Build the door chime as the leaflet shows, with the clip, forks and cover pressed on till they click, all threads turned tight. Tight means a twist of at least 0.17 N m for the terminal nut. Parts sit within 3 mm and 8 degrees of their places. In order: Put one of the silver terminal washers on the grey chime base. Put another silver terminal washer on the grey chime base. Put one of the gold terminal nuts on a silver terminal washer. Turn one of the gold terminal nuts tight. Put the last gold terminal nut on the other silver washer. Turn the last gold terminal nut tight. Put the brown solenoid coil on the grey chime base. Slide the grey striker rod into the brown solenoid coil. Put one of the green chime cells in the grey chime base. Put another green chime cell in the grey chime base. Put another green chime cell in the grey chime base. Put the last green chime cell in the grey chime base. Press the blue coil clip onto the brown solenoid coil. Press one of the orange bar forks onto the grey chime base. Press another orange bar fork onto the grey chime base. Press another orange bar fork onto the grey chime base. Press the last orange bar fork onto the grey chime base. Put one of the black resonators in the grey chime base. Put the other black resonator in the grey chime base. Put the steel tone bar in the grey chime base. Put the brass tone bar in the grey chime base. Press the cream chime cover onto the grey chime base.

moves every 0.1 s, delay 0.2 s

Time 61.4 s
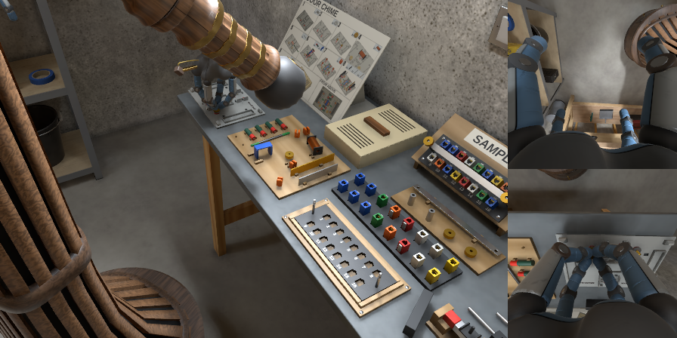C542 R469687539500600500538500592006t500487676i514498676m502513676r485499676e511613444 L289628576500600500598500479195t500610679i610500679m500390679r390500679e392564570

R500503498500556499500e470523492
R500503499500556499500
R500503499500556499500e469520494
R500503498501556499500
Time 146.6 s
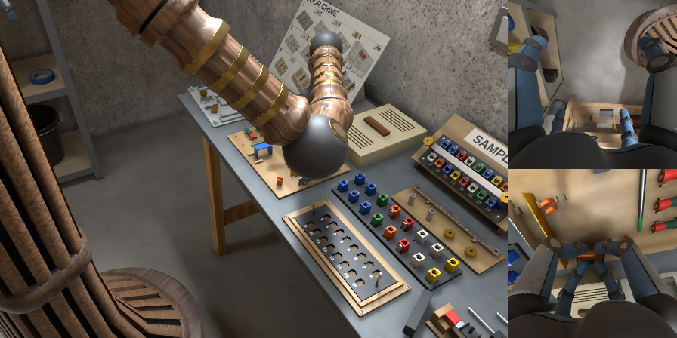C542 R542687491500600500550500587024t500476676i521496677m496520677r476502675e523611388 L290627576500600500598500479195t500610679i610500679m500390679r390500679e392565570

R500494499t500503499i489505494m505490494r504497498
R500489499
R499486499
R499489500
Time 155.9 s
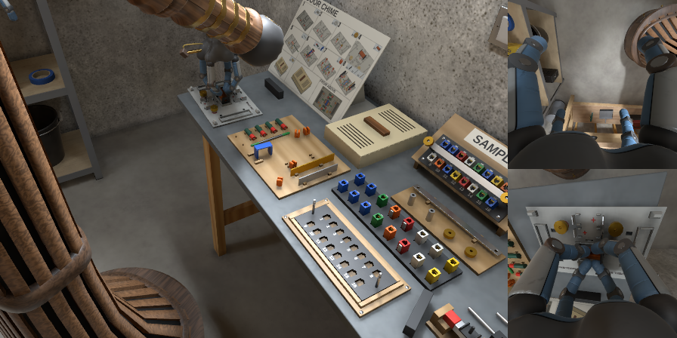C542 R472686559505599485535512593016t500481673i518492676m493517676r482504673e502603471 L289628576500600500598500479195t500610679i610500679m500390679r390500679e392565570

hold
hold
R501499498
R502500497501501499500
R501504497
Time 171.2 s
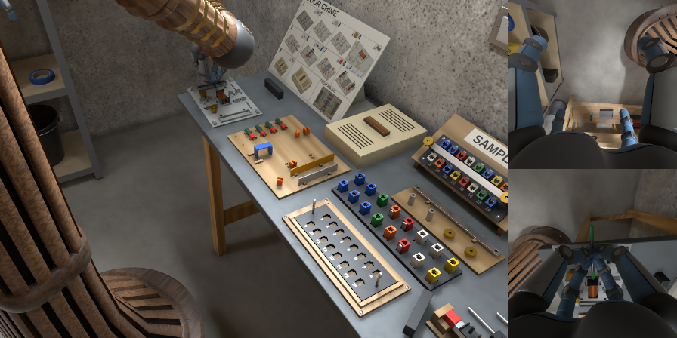C542 R462688582499600503593502464002t500490678i511501678m501512678r488500678e485608478 L289628576500600500598500479195t500610679i610500679m500390679r390500679e392564570

R502498492
R503499491
R503499492
R505499490
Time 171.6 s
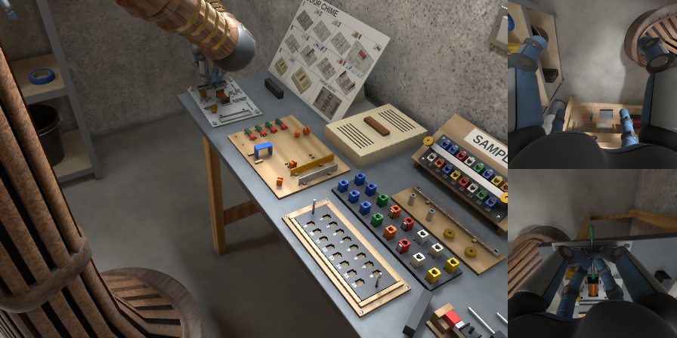C542 R462688580499600503593502464002t500490678i511501678m501512678r488500678e486609476 L289628576500600500598500479195t500610679i610500679m500390679r390500679e392564570

R505499487
R507499484
R509499482
R508499482
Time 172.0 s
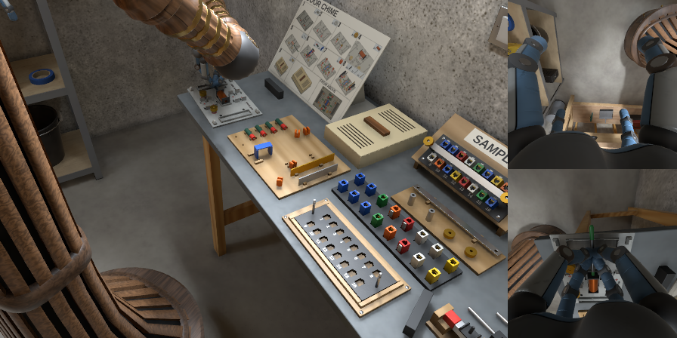C542 R464688575499600503593502464002t500490678i511501678m501512678r488500678e488612472 L289628576500600500598500479195t500610679i610500679m500390679r390500679e392564570

R507499485
R504499491
hold
R500499499
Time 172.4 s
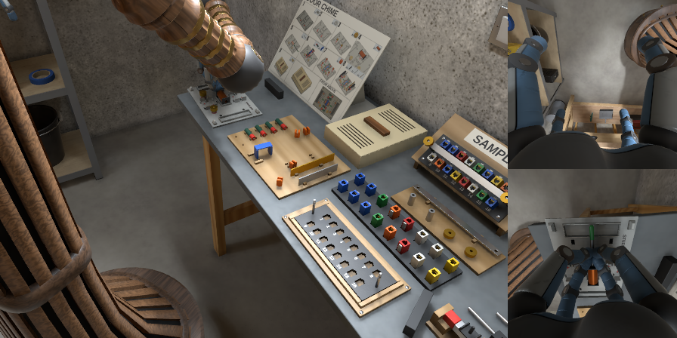C542 R467688569499600503593502464002t500490678i511501678m501512678r488500678e490616465 L289628576500600500598500479195t500610679i610500679m500390679r390500679e392564570

hold
hold
Rt500510494i484499490m499484490
Rt500506496i489499493m499489493r511500493
Rt500498499i499499498m499498498r501500498
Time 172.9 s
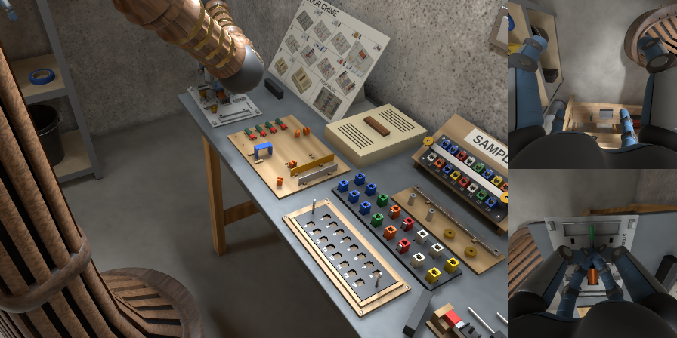C542 R467688569499600503593502464002t500490678i511501678m501512678r488500678e490616464 L289628576500600500598500479195t500610679i610500679m500390679r390500679e392564570

Rt500493501i506499501m499505501r495500501
Rt500493501m500506501r494500501
Ri505500501m500505501
R500499499
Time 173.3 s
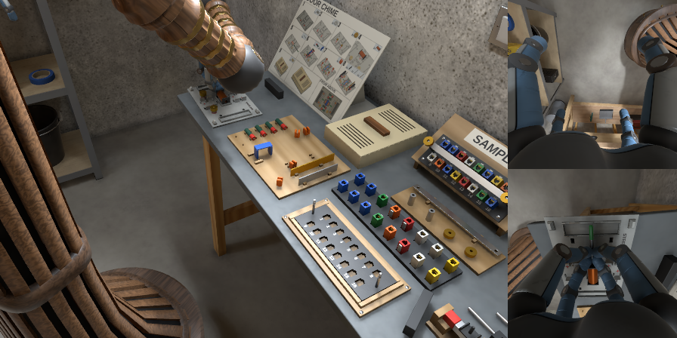C542 R467688569499600503593502464010t500485678i514500678m500514678r486500678e490616464 L289628576500600500598500479195t500610679i610500679m500390679r390500679e392564570

R497500504
R494500510
R493500514
R492499515e494487519
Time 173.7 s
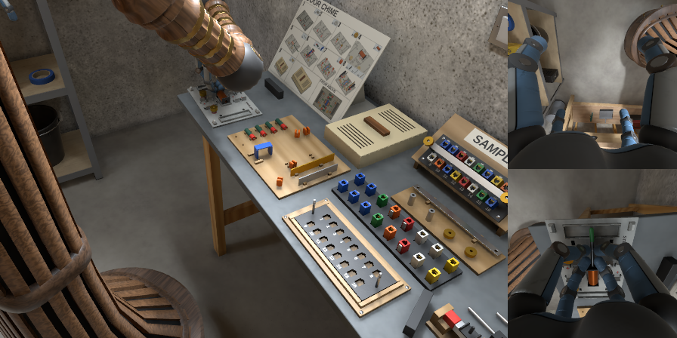C542 R466688570499600502593502464016t500482679i518500679m500518679r482500679e490616466 L289628576500600500598500479195t500610679i610500679m500390679r390500679e392564570

R492499514501500500500
R494499512
R497499506
R499499501
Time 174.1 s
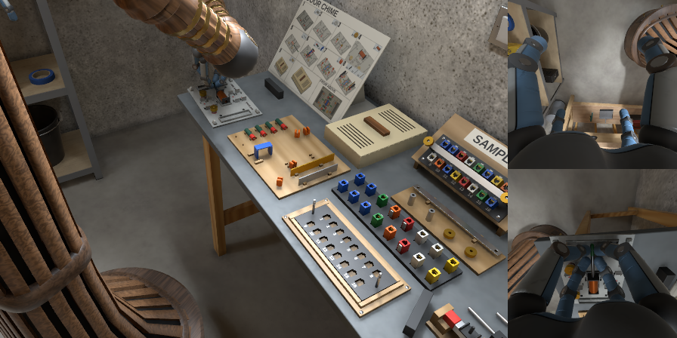C542 R463689578499600503593502464016t500482679i518500679m500518679r482500679e487611473 L289628576500600500598500479195t500610679i610500679m500390679r390500679e392564570

hold
Rt500502500i497500500m500497500r502500500
Rt500505500i495500500m500495500r505500500
Ri495500500m500495500
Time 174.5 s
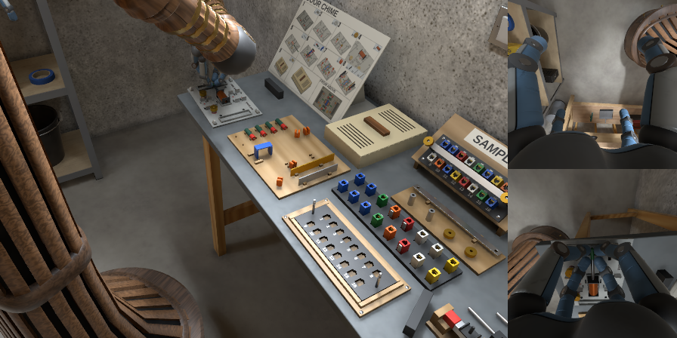C542 R462688579499600503593502464016t500482679i517500679m500517679r482500679e486610475 L289628576500600500598500479195t500610679i610500679m500390679r390500679e392564570

Rt500505500i494500500m500495500r505500500
Rt500505500i494500500m500494500r505500500
Rt500505500i494500500m500494500r506500500
Rt500506500i497500499m500493499r507500499
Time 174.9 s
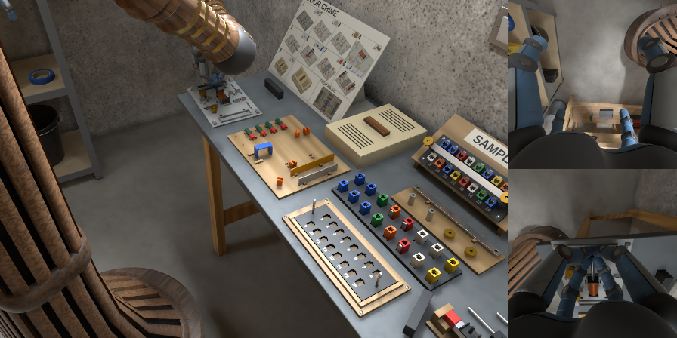C542 R462688579499600503593502464005t500488679i512500680m500513680r487500680e486610475 L289628576500600500598500479195t500610679i610500679m500390679r390500679e392564570

Rt500503498i494501497m500494497r505500497
Rt500506495i489501493m500490493r510500493
Rt500509495i486501493m500486493r514500493
R501500497t500510495i484501493m500485492r515500492
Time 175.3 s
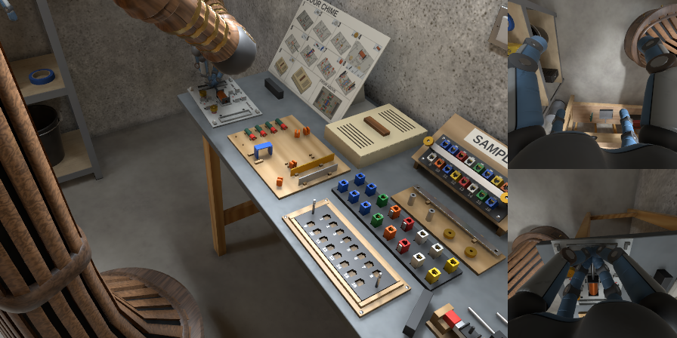C542 R462688579499600503593502464002t500490680i511499680m500511681r488500681e486610475 L289628576500600500598500479195t500610679i610500679m500390679r390500679e392564570

R503500492i483501493m500484492r516500492
R506500486t500511494i482501491m500483490r517500490
R508500482
R509501481
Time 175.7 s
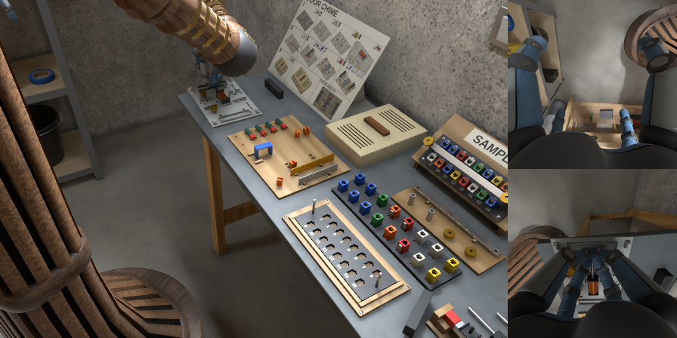C542 R463688577499600504593502464000t500490680i509499681m500510681r488500681e487611473 L289628576500600500598500479195t500610679i610500679m500390679r390500679e392564570

R508501482
R507499484r517500491
R504500489
hold
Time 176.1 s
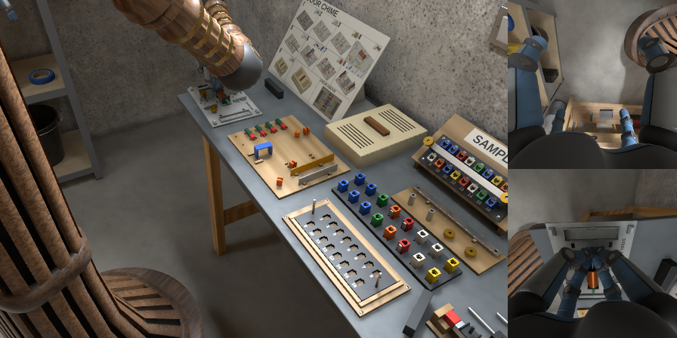C542 R467688570499600504593502464001t500490680i510500682m500510681r489500680e489616466 L289628576500600500598500479195t500610679i610500679m500390679r390500679e392564570

hold
hold
R500499499500500500500
hold
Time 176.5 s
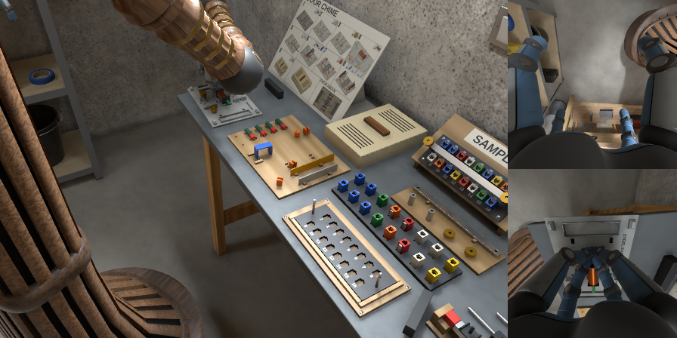C542 R467688569499600503593502464001t500490680i510499682m500510681r489500681e490617464 L289628576500600500598500479195t500610679i610500679m500390679r390500679e392564570

hold
hold
Rt500511494i483500490m500484491r515500491
Rt500505496i491500493m500491494r508500494
Rt500498498i501500496m500501497r499500497
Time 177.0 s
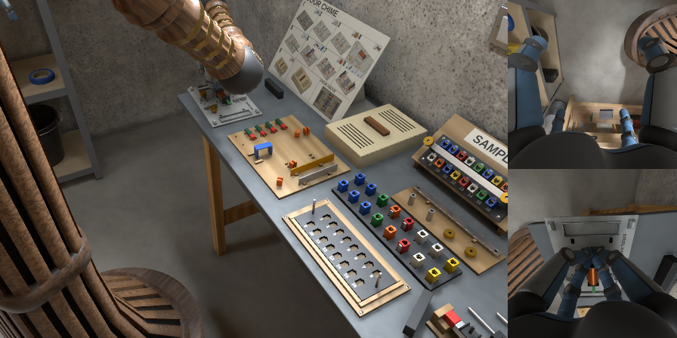C542 R467688569499600503593502464001t500490680i510500682m500510681r489500681e490617464 L289628576500600500598500479195t500610679i610500679m500390679r390500679e392564570

Rt500493499i507502498m500506498r495501498
Ri507503499m499506499r495501499
Rm500504500
hold
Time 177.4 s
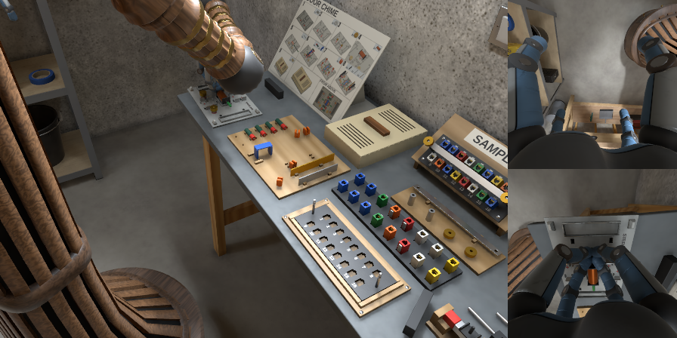C542 R467688569499600503593502464008t500486678i513500679m500513678r486500678e490617464 L289628576500600500598500479195t500610679i610500679m500390679r390500679e392564570

R501499498i501500500m500502501
Ri500499500
R500498499
R499496500t500501500i499499500r501500500
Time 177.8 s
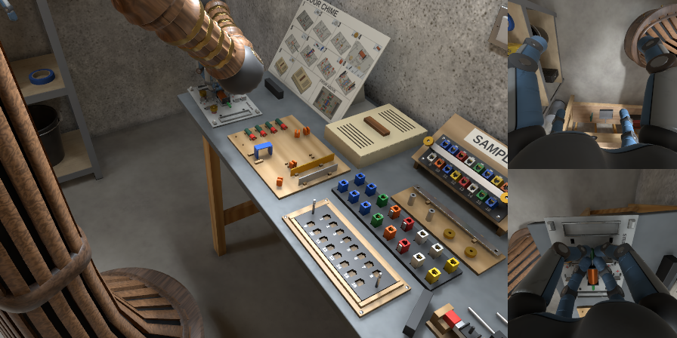C542 R467688569499600503593502464013t500483679i517501679m500516679r483500679e490617464 L289628576500600500598500479195t500610679i610500679m500390679r390500679e392564570

R499492501
R499488501
R500487500
R500485499
